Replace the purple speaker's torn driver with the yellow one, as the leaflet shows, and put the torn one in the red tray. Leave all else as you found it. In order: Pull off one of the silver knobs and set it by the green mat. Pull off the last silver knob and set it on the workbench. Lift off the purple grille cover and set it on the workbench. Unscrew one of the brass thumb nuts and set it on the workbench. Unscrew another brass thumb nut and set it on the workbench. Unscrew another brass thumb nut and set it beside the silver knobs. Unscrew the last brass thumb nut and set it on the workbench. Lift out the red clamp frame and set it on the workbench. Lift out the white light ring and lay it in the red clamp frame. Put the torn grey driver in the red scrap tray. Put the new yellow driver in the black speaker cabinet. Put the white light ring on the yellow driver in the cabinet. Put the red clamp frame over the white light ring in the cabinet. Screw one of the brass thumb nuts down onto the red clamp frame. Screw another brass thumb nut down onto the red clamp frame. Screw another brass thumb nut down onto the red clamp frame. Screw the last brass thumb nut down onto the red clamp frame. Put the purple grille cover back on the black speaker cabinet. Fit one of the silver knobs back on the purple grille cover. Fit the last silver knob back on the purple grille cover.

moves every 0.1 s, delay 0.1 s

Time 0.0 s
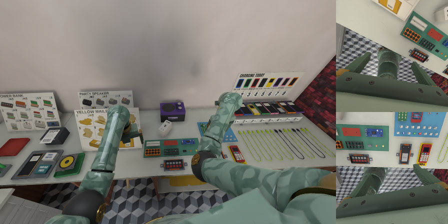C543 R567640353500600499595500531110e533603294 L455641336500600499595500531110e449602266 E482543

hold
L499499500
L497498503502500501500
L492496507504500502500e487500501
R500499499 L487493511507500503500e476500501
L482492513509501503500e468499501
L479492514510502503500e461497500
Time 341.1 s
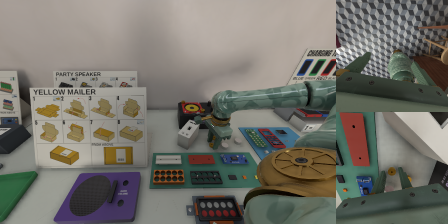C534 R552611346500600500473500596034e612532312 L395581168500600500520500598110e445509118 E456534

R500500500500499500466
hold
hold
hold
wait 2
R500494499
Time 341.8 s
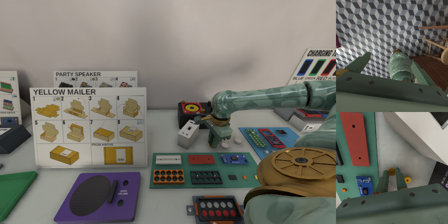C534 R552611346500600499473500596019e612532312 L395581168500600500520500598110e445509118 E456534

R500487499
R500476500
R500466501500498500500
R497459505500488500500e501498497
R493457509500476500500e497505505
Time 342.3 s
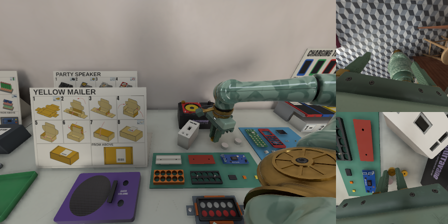C534 R551597346500600500466500594019e613530310 L395581168500600500520500598110e445509118 E456534

R489466516500463499500e492512516
R486478520500453499500e487517523
R484487522500447500500e483521526
R484491522500447500500
R484492522501447500500
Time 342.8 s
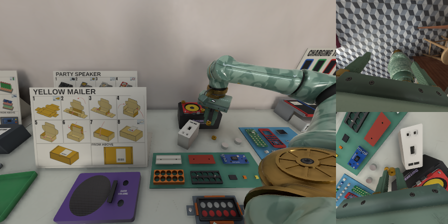C534 R544585356500600499408500538019e607538320 L395581168500600500520500598110e445508118 E456534

R485492522501447500500
R485493522501448500500
R484494522501447500500
R484495522501447500500
R485496521501447500500
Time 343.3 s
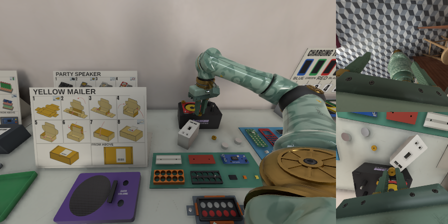C534 R536582368500600499416499445019e595547331 L395581168500600500520500598110e445508118 E456534

R485497521501447500500
R484499521501448500500e474510515
R485501520501451500500e477508512
R488501518501458500500
R493501510501475500500
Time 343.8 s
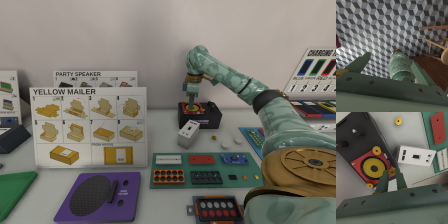C534 R528582379500600499491499400019e582553338 L395581168500600500520500598110e445509118 E456534

R498500504500491500500
hold
R500500499500500500500
R500500499
R500500500
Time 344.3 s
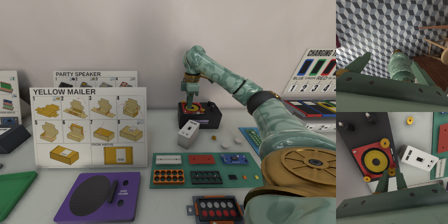C534 R527582380500600500499500400019e581554339 L395581168500600500520500598110e445509118 E456534

R497501499
R492503499
R491504499501500500500
R492505499
R496505499
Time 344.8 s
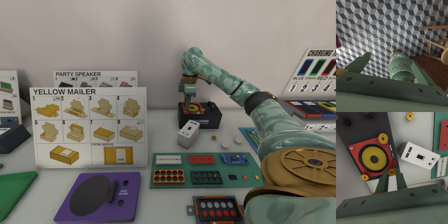C534 R524584380500600500499500400019e579556340 L395581168500600500520500598110e445509118 E456534

R498504500
R500504500
R500504499
R500504499
R500503500500504499500
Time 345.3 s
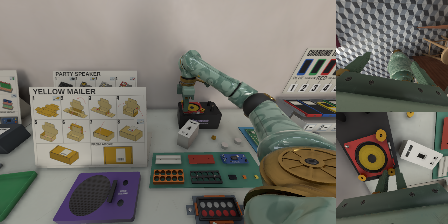C534 R524586380500600500499500400019e579557340 L395581168500600500520500598110e445509118 E456534

R500503500500522500500
R500503500500542500500
R501503500500553500500
R501503500499552500500
R500501499499534500500
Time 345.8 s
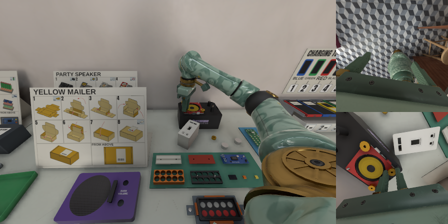C534 R524586380500600501436501423019e580554340 L395581168500600500520500598110e445509118 E456534

R500499499
hold
hold
R500497499
R500495499
hold
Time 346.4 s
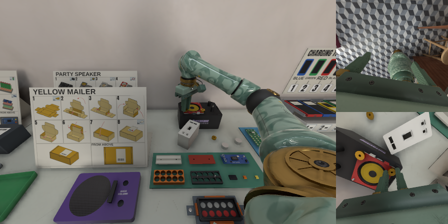C534 R524586379501600500428500431019e580553339 L395581167500600500520500598110e445508118 E456534

hold
R500498499501505501500
R500500499500512501500
R500501499500529500500
R500501499499547500500
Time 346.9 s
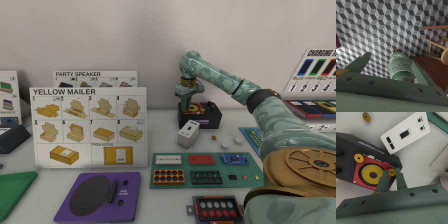C534 R524586380500600501415501447019e581552339 L395581168499600500520500598110e445509118 E456534

R500501499499557501500
R500501499499560501500
R500501499500559501500
R499501499500559501500
R499501499499559501500
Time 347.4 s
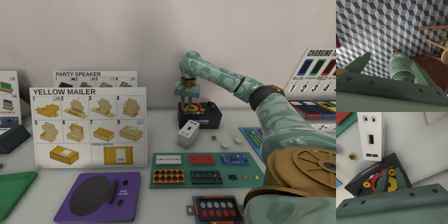C534 R524586380501600501412500548019e582549339 L395581168500600500520500598110e445509118 E456534

R499501499499559501500
R499501499499559501500
R499501499500559501500
R499501499500559501500
R498501499499558501500
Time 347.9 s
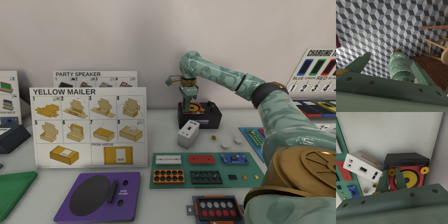C534 R524586380501600501501499600019e582547339 L395581168499600500520500598110e445509118 E456534

R498501500499559501500
R498501500500559501500
R498501500500559501500
R499501500500558501500
R499501500500559501500
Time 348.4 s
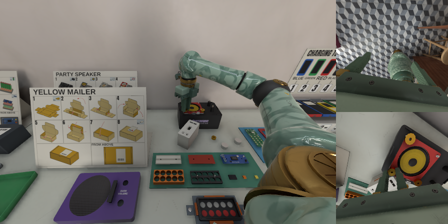C534 R524586380501600500588499547019e582545339 L395581168499600500520500598110e445509118 E456534

R499501500500559501500
R499501500500559502500
R499501500500559502500
R499501500500558501500
R499501500500554501500
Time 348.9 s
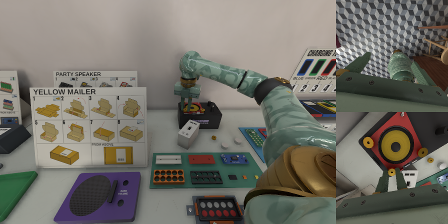C534 R524586380501600500584499445019e583543339 L395581168500600500520500598110e445509118 E456534

R499501500500535501500
R500501500500514500500
hold
hold
R500499500500492500510
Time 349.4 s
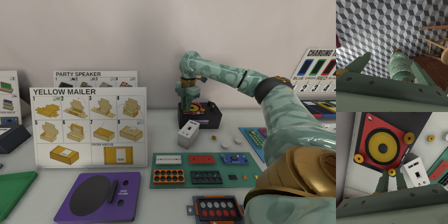C534 R524586380501600500562500422019e583543339 L395581168500600500520500598110e445509118 E456534

R501497500500482500509
R501497500500464500500
R501498500500448500500
R500499500500440500500e500500500
R500499500501439500500
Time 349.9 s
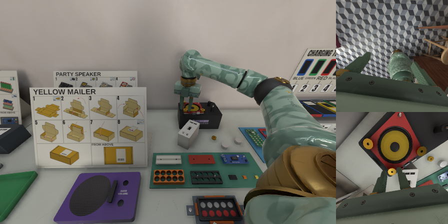C534 R524585380500600500598500481028e583543339 L395581168500600500520500598110e445509118 E456534

R501499500501439500500
R501500499500438499500
R501500499500439499500
R500500500500439500500
R500500500500439500500
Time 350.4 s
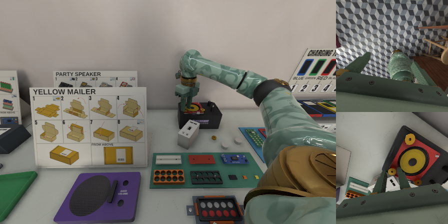C534 R524585380500600500560500580028e583545339 L395581168500600500520500598110e445509118 E456534

R500500500501438500500
R500499500501438499500
R501499500501439499500
R500500500500439500500
R500500500500439500500
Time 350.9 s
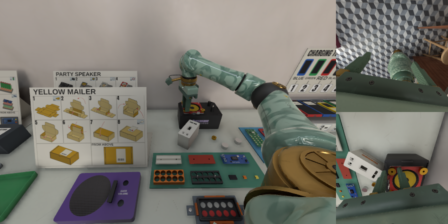C534 R524585380500600500454500589028e582548339 L395581168500600500520500598110e445509118 E456534

R500500499500439499500
R500499499501439499500
R500499500501439500500
R501500500500439500500
R501500500500439499500
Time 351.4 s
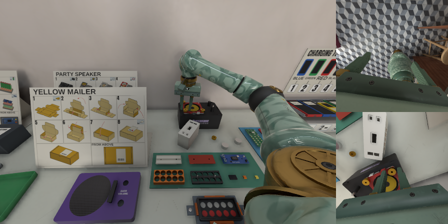C534 R524585380500600500400500498028e581551339 L395581168500600500520500598110e445509118 E456534

R500499500500439500500
R500499500500439500500
R500500500501439500500
R500500500501439500500e499504500
R500500499500443499500
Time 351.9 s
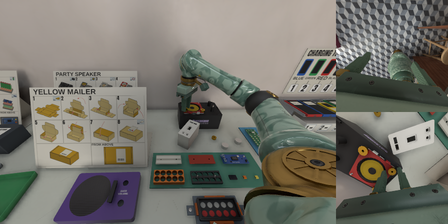C534 R524585380500600500458500409028e580555340 L395581168500600500520500598110e445509118 E456534

R501502499500463499500
R500504500500486500500
hold
hold
hold
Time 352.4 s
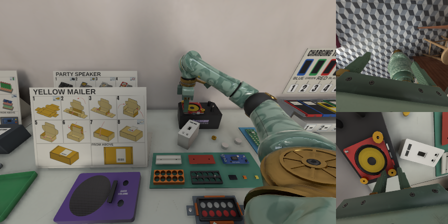C534 R524586380500600500489500401028e579556340 L395581168500600500520500598110e445509118 E456534

R501500499500504500488
R501500499500511500500
R500500500500530500500
R500500500500548500494
R500500500500557500500
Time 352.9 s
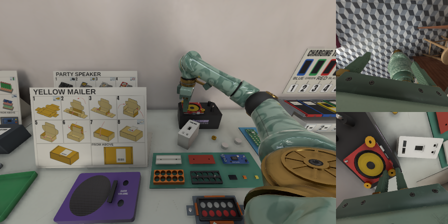C534 R524587380500600500451500413020e580554340 L395581168499600500520500598110e445509118 E456534

R500500500500559501500
R500500500500560501500
R500500500500559501500
R500500500500559500500
R500500500500559500500
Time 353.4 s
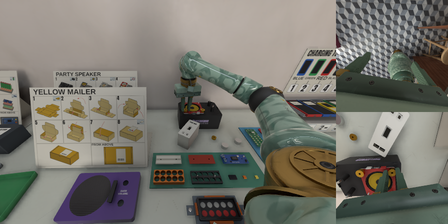C534 R524586380501600501400501502020e581550339 L395581168500600500520500598110e445509118 E456534

R500500500500559501500
R500500500500559501500
R501500500500559501500
R500500500500559501500
R500500500499559501500
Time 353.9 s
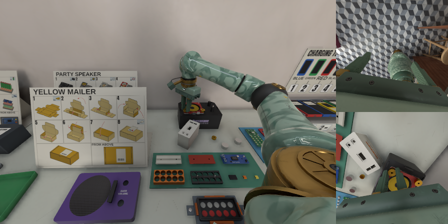C534 R524586380500600501454500589020e582548339 L395581168500600500520500598110e445509118 E456534

R500500500499560501500
R500500500500560500500
R501500500500559500500
R500500499500559501500
R500500499500559501500
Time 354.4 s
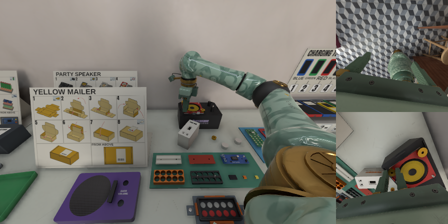C534 R524586380500600501557499582020e583545339 L395581168500600500520500598110e445509118 E456534

R500500499499559501500
R500500499499559501500
R500500499499559501500
R500500499499559501500
R500500499499559501500
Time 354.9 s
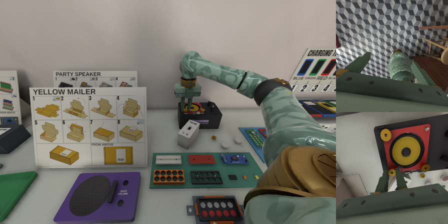C534 R524586380501600500599499488020e583544339 L395581168500600500520500598110e445509118 E456534

R500500499500559501500
R500500499500559501500e502493499
R500500499500555501500
R500500499499535500500
R500499499500512500510
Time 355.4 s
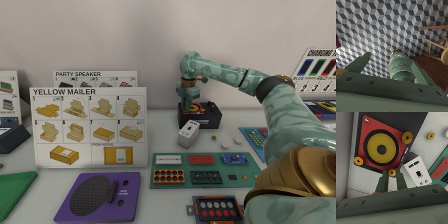C534 R524587380501600500549500413020e583541338 L395581168500600500520500598110e445509118 E456534

R500497499500494500508
R500496499500481500500
R500497500500463500500
R500498500500448500500
R500499500500440500500
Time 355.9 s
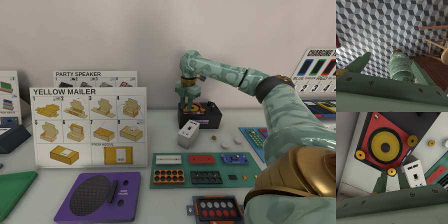C534 R524585380500600500583500445028e583542338 L395581168500600500520500598110e445509118 E456534

R500499500500438500500
R501500500500438500500
R501500500501439500500
R501500500501440499500
R500499499501439499500
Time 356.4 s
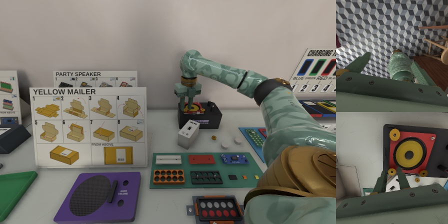C534 R524585380500600500586500551028e583544339 L395581168500600500520500598110e445509118 E456534

R500499499500439499500
R500500500500438499500
R500500500500439500500
R500500500500443500500
R501504500500464500500
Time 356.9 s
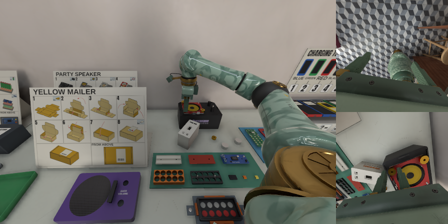C534 R524585380500600500494500600028e582547339 L395581168500600500520500598110e445509118 E456534

R501508500501486500500
R500506500
R500502500500500500500
hold
hold
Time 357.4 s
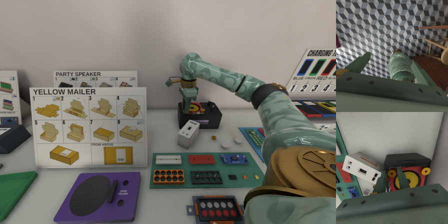C534 R524588380500600500481500598028e582548339 L395581168500600500520500598110e445509118 E456534

R500499499500513500488
R500499499500528500500
R500500500500543500500
R500500500500554500500
R500500500500560500500
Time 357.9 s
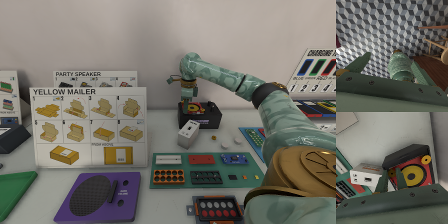C534 R524588380500600500538500593021e582547339 L395581168500600500520500598110e445509118 E456534

R500500500500562501493
R500500499500561501500
R500500499500558501500
R500500499499536501500
R500500499499512501510
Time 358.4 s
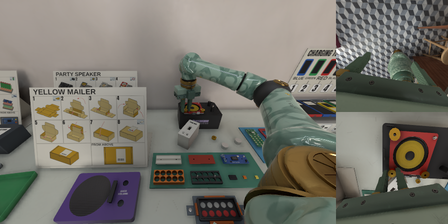C534 R524588380501600501598499520021e583545339 L395581168500600500520500598110e445509118 E456534

R500500499500490500507e500497500
R500499500500473500500
R500499500500457500500
R501500500500445500500
R501500500500440500500
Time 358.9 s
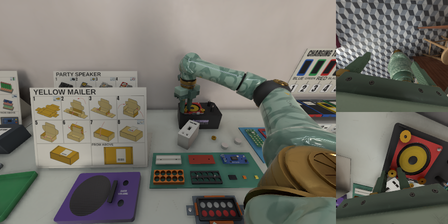C534 R524588380500600500572500569028e583546339 L395581168500600500520500598110e445509118 E456534

R501499500500439500500
R500499500501439499500
R500499500501443499500
R500500499500464500500
R500500499500488500488
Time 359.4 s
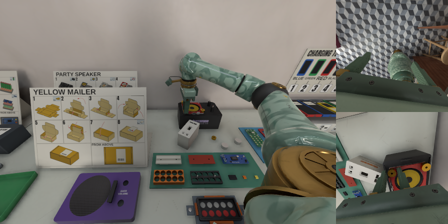C534 R524588380500600500482500598024e582548339 L395581168500600500520500598110e445509118 E456534

R500500500500511500500
R500499500500527500500
R500499500500543500500
R500500500500554501493
R500500500500560501500
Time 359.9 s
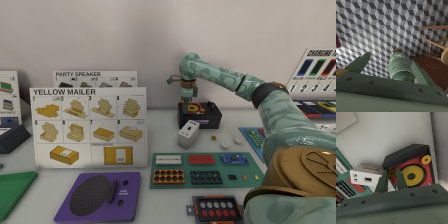C534 R524588380500600500538500592021e582547339 L395581168500600500520500598110e445509118 E456534

R500500500500561500500
R500500500499561500500
R500500500500557501500
R500500500500537501500
R500499500500512501510
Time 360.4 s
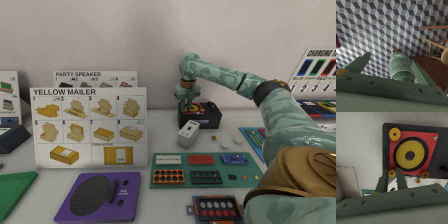C534 R524588380500600500598499520021e583545339 L395581168500600500520500598110e445509118 E456534

R500499500500490500507
R500499500500474500500
R500500499500457500500
R500500500500445500500
R501500500500440500500
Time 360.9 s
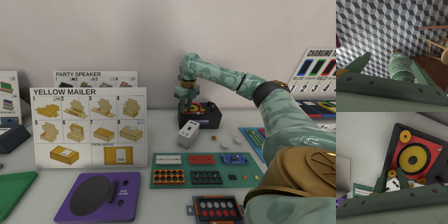C534 R524588380500600500572500569028e583546339 L395581168500600500520500598110e445509118 E456534

R501500500500439500500e500501500
R501499499501438499500
R500499500501442500500
R500500500500463500500
R500500500500488500488
